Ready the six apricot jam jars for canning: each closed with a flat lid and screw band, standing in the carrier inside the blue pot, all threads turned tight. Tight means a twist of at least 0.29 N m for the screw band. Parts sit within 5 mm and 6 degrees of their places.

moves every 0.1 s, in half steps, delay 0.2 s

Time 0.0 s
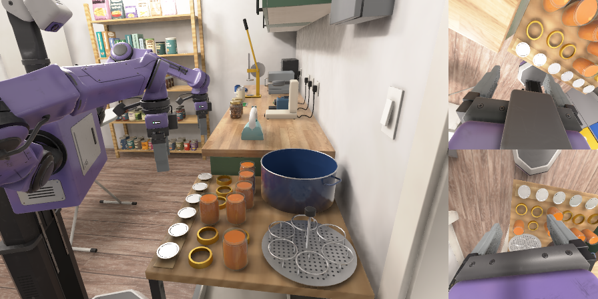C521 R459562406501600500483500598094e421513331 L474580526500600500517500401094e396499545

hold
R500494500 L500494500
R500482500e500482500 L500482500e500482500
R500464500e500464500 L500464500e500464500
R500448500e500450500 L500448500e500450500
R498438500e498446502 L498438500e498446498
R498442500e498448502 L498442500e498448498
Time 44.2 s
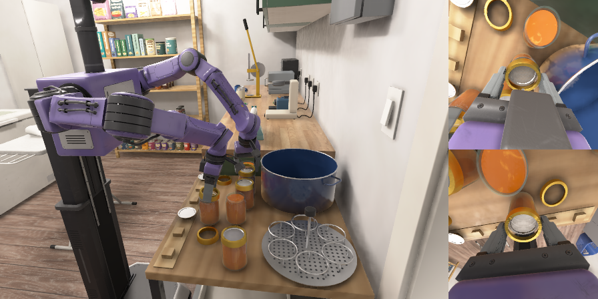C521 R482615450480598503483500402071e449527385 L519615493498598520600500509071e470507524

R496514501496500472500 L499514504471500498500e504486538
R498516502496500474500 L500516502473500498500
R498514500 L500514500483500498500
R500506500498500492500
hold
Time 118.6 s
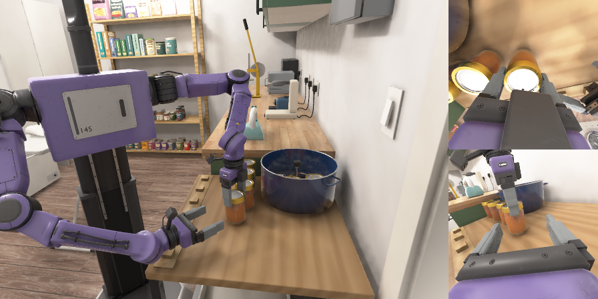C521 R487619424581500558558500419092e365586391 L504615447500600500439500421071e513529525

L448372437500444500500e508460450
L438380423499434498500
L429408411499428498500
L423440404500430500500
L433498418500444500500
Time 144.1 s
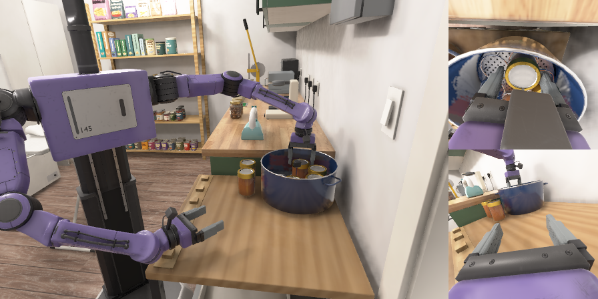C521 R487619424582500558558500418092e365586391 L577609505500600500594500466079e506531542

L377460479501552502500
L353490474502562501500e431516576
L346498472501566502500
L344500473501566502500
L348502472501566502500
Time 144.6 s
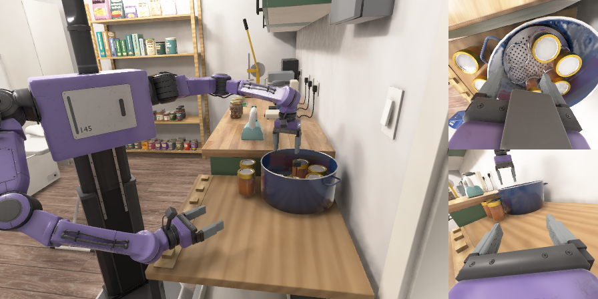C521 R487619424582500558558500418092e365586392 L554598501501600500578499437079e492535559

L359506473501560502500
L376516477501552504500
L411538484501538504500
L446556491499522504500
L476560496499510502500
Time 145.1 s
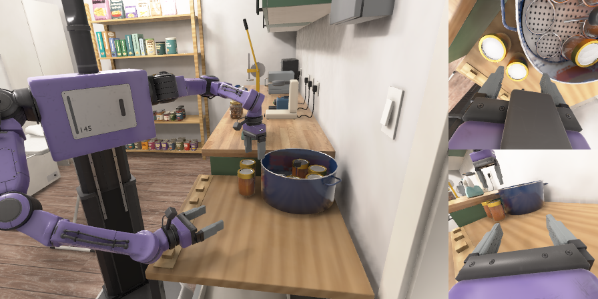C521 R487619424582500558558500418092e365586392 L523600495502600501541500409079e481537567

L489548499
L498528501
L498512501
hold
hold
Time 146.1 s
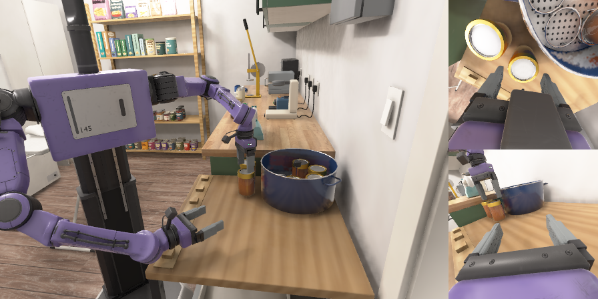C521 R487619424582500558558500418092e365586391 L518616494500600500535500406086e482538566

L500530500500500500500
hold
hold
hold
hold
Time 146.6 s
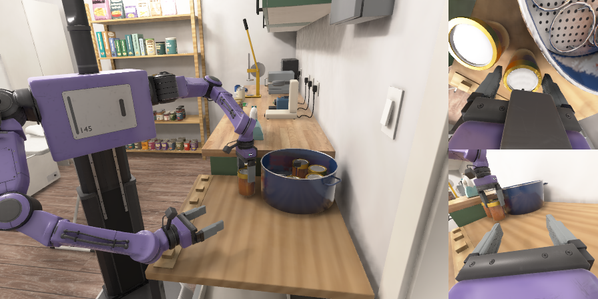C521 R487619424582500558558500418092e365586391 L518622494500600500535500406086e484538565

L500500500500502500476
L500500500500504500500
L500500500500506500500
L500494500
L498464501500500500500
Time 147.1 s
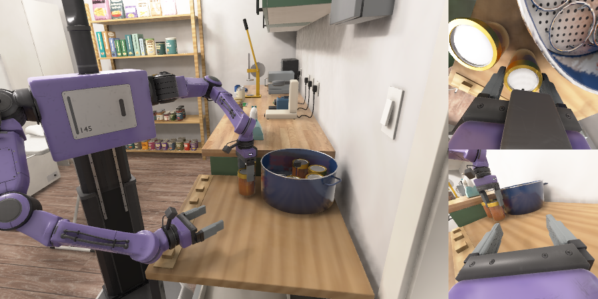C521 R487619424582500558558500418092e365586391 L519622494500600500532500405072e484538565

L498426499500494500500
L495384487
L490366471500500500500
L479388427500508500500
L466424387500514500500
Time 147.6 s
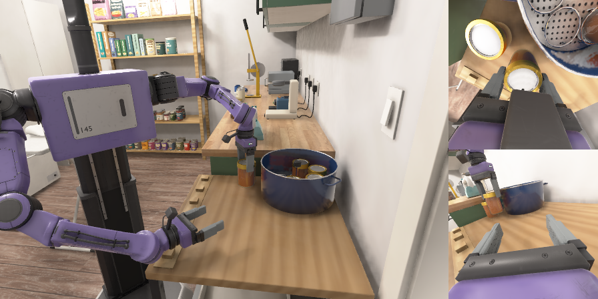C521 R487619425582500558558499418092e365586391 L518604493500600500534500406072e481537567

L450454358500518500500
L439464355500518500500
L428466358500518500500
L420466362498518499500
L416468363498518499500
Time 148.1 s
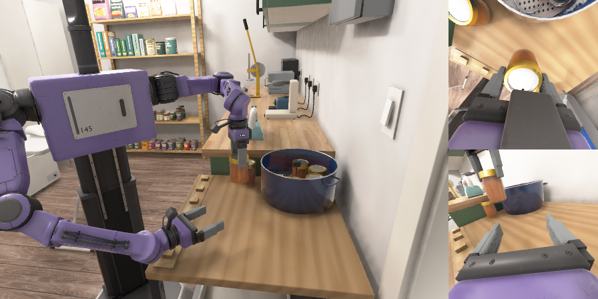C521 R487619424582500558558500418092e365586391 L507592464500600501522501403072e503531547

L416470363498518501500
L420476362498518501500
L427488364498516501500
L440522388498514501500
L458554418498510501500e501518401
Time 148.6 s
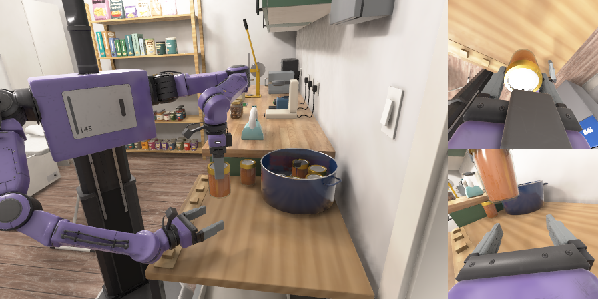C521 R487619424582500558558500418092e365586391 L487588429500600501507501400072e515522511

L479576458
L492578484
L499566498
L499548502
L500524500
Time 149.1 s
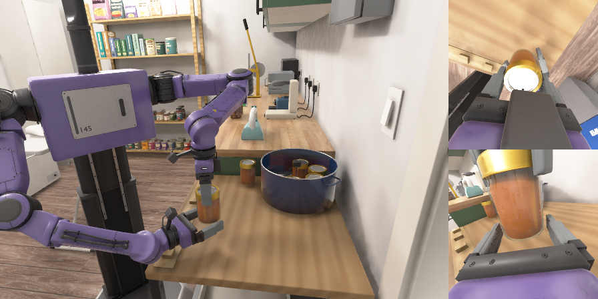C521 R487619424582500558558500418092e365586392 L483603422500600500504501400072e515528496

hold
L500500500
hold
hold
hold
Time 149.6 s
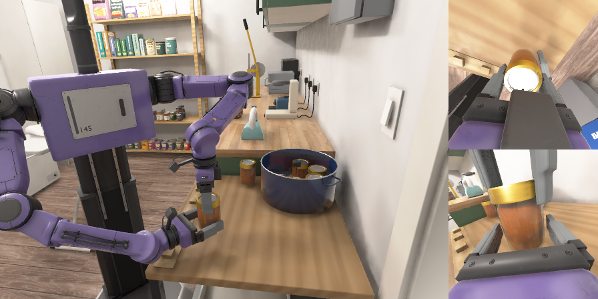C521 R487619424582500558558500418092e365586392 L483607422500600500504500400072e515529496

R498500501500500500470 L499496502499504498505
L497496503499514498500
L497496503500544500500e499510502
L499496502500578500500
L499498502500604500500e499520504
L501498502500614500500
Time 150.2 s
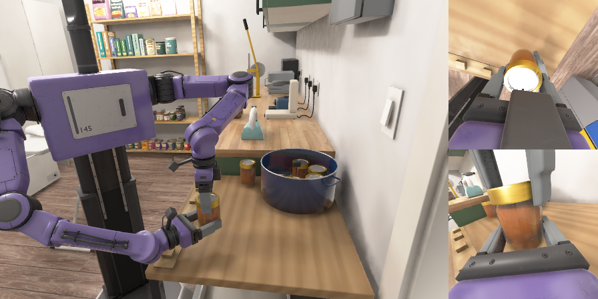C521 R487619424582500558558500418072e365586391 L483607422500600500487500401072e515530496

L500498500500616500500
L500496500500616500500e499514502
L500496500500616500500
L501498502500618500500
L501498502500618500500e499514502
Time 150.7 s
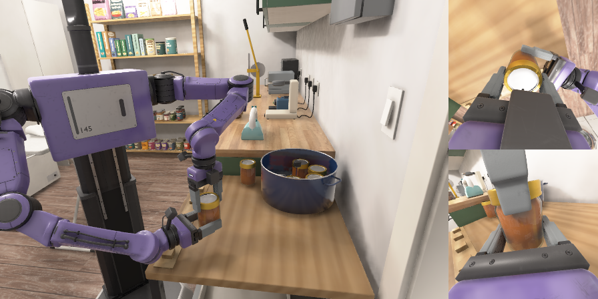C521 R487619424582500558558500418072e365586392 L483607422500600500414500449072e515534498

L500496500500618500500
L500496500499616498500
L500496500499616498500e498514501
L500498500500618500500
L500498500500618500500
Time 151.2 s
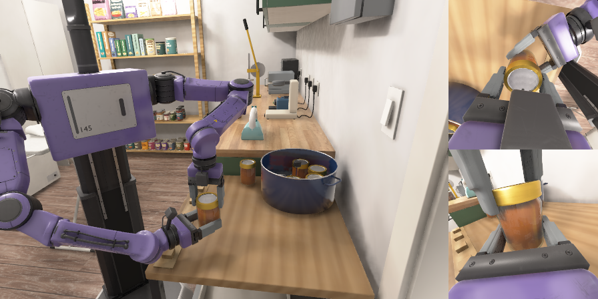C521 R487619424582500558558499418072e365586392 L484607422500600500408500539072e515536499

L499496498500618500500e498512501
L498496499500614500500
L498498499500580500500
L498498501500544500500
hold
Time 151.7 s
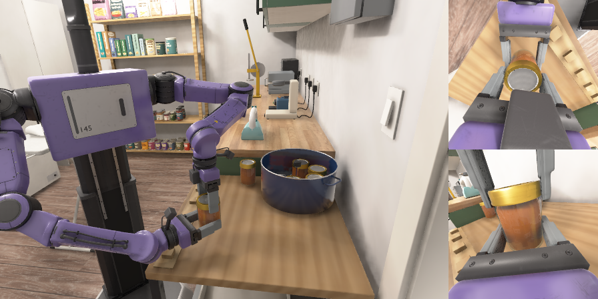C521 R487619424583500556556499417071e364586392 L484607422500600500471500596073e515539499

R499496502
hold
R499496502500498500522 L500500500500502500490
L500498500
R498500501500498500500
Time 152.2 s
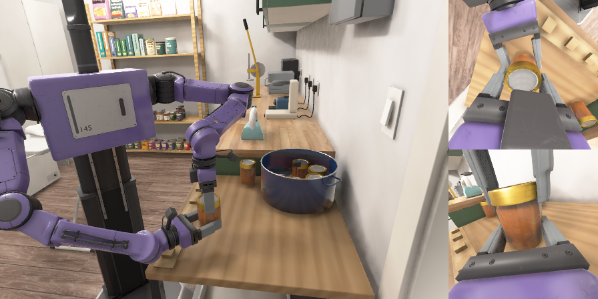C521 R487619424582500557557500418071e365586392 L484607422500600500482500598072e515539499

L498494501
L498488501
L500462500
L503428503
L512396515500490500500e507456525
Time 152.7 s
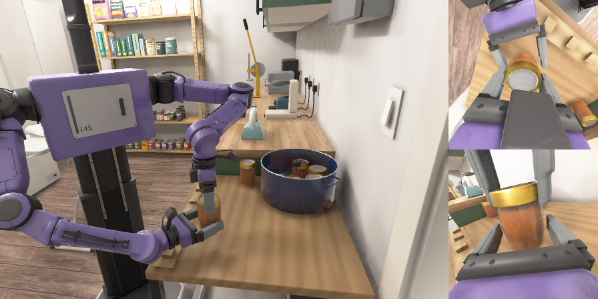C521 R487619424582500558558500418093e365586392 L484606422500600500483500599071e515538499

L528384534500476500500e506452548
L557404566500452500500e501462589
L582434592500430500500
L599460610500418500500
L603468618500414500500
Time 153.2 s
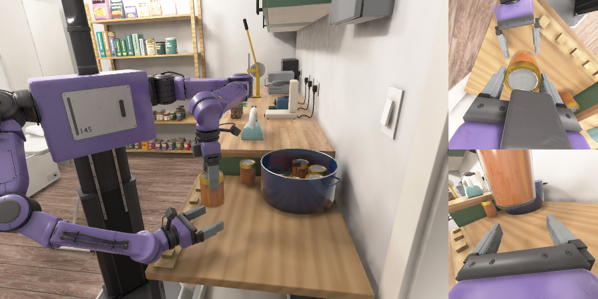C521 R487619424582500558558500418093e365586391 L491585430500600500464500593071e515529513

L603470618502414499500
L603470616502414499500
L602470614502414499500
L603472616500412500500
L603478618500412500500
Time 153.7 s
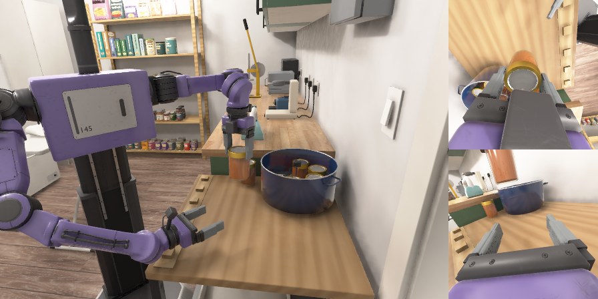C521 R487619424582500558558500418093e365586391 L516577458500600499410500544071e506528542

L604486620502414499500e453506564
L603492618502414499500e462500551
L603498616502416499500
L594504608502420499500
L586508598502428499500
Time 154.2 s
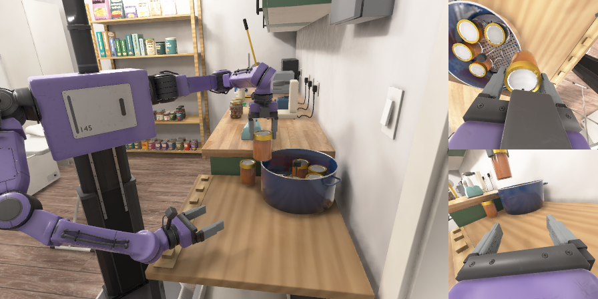C521 R487619425582500558558500418093e365586392 L540575485500600499402500478071e496530556

L571514583501438498500
L557518568499450498500
L536524544499468498500
L519528524500482500500
L506520509
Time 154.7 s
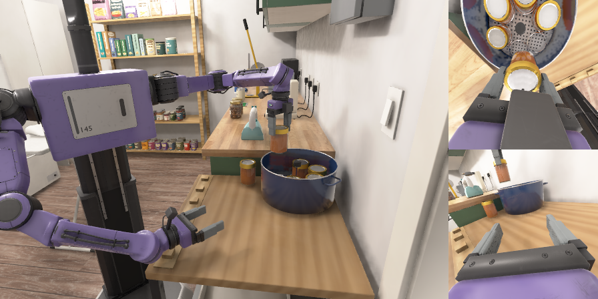C521 R487619425582500558558500418093e365586391 L556579503500600499422500437071e493530558

hold
hold
hold
hold
hold
L499528498
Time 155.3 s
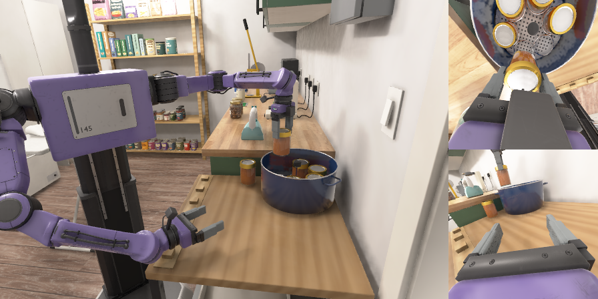C521 R487619425582500558558500418093e365586391 L557582504500600500424500435071e493531558

L501560498
L499590498502500499500
L500598500
L498592501
L498580501
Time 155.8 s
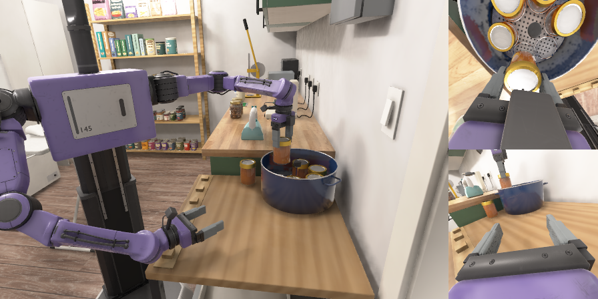C521 R487619425582500558558500418093e365586391 L557596503500600500424500435071e494531558

L498562501
L496550501
L496546501
L498546501
L498538501
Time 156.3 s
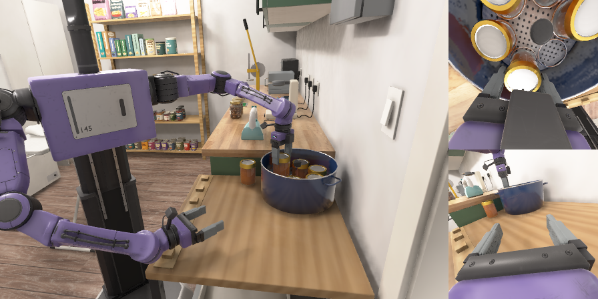C521 R487619424582500558558500418093e365586391 L557612503500600500424500435071e496532555

L498528501
hold
L498502501
hold
hold
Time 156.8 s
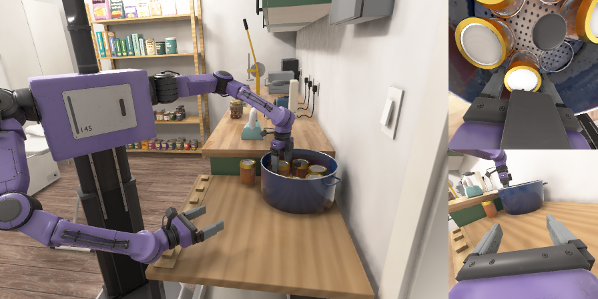C521 R487619424582500558558500418093e365586391 L557618503501600500424500435071e497532554

L500500500500500500510
L500498500500500500508
hold
L500490500
L500462500
L494430502
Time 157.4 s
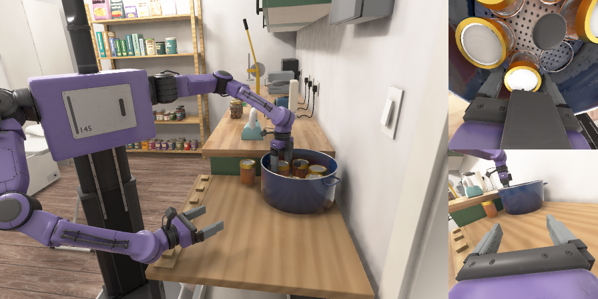C521 R487619424582500558558500418093e365586391 L557618504500600500424500435079e497532554

L471404510500506500500
L442398522500516500500
L402426538501528502500
L374466549502536501500
L363498552502538501500
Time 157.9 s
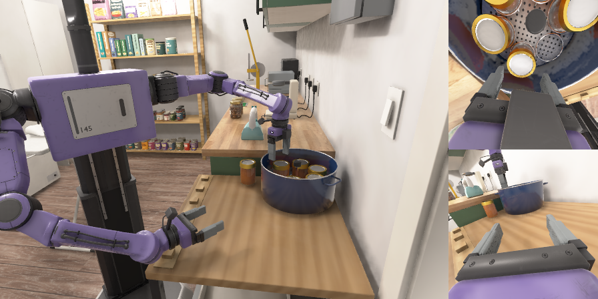C521 R487619424582500558558500418093e365586392 L551600506501600499420501440079e487532564

L374512547501536502500
L406534535501528502500
L440554522501520502500
L470560510
L489552505
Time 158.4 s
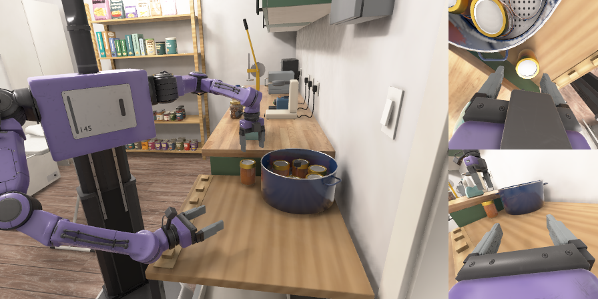C521 R487619425582500558558500418093e365586391 L525602516502600500407501463079e465533575

L496530501
L498512501
hold
hold
hold
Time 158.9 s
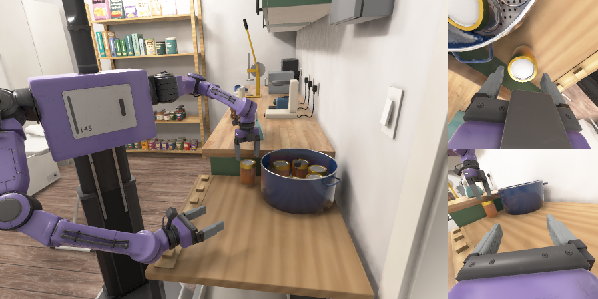C521 R487619424582500558558500418093e365586391 L522610517501600500406501465079e465534575

L502528499501502502507
L502554501
L501564502
L501550502
L498528501
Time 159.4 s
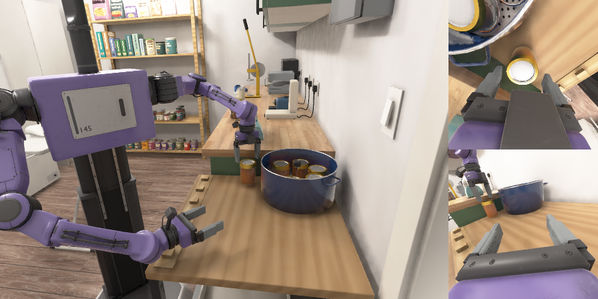C521 R487619424582500558558500418093e365586391 L522618517500600500406500466086e467536574

hold
L498502501
L500500500
hold
hold
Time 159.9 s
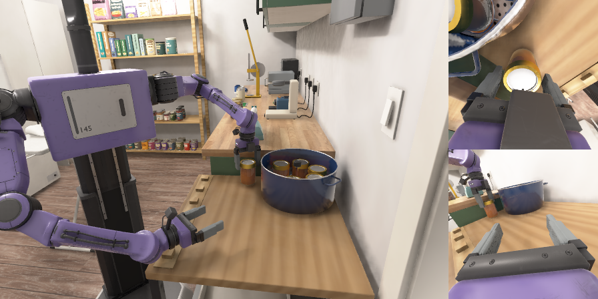C521 R487619424582500558558500418093e365586391 L522621517500600500406500466086e468536573

hold
L500498500500498500475
L500498500500496500500
L500500500500494500500
L499494498500494500500
L499466498500500500500e487500505
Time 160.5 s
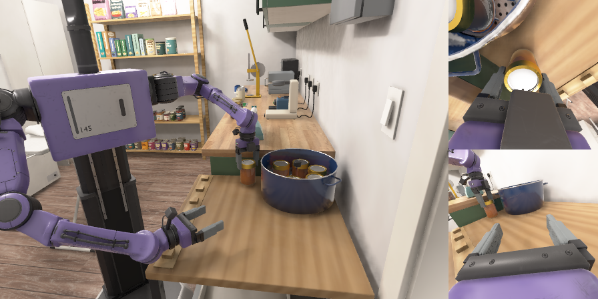C521 R487619425582500558558500418093e365586391 L522621517500600500407500464072e468536573

L499430498500506500500
L499390490
L499364480
L501356456
L502362435
